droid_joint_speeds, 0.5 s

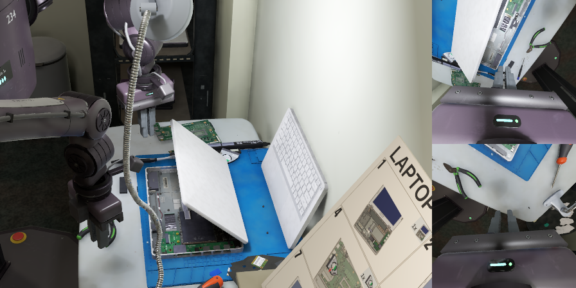R joints 117 43 -129 127 -63 4 113, 369 -179 119, 0 0 -100, 82 -58 0, 14. L joints 122 27 -114 120 -68 20 132, 387 76 205, 0 0 -100, -75 -66 -1, 4. Torso joints 554. Base. Camera 718 -893 916, -14 79 -59, 98 21 4

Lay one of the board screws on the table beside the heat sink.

[0.00, 0.00, 0.00, 0.00, 0.00, 0.00, 0.00, 0.87, -0.49, -0.19, -0.21, 0.03, 0.23, -0.61, 0.01, 0.95, 0.001, 0.000, 0.000, 0.000]
